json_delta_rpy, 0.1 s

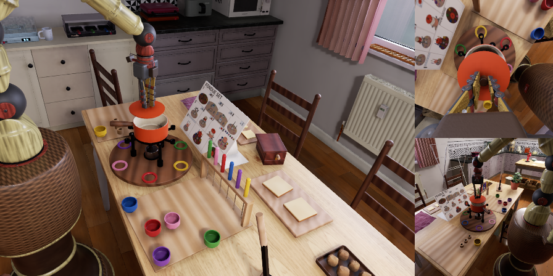R 502 -129 287, 0 1 -100, -98 -18 0, 20. Base. Camera -231 -1028 927, 65 50 -57, 65 -75 7

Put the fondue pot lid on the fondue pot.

{"arm": {"position": {"x": -0.5, "y": -5.5, "z": -5.4}, "grip": 0.00}}
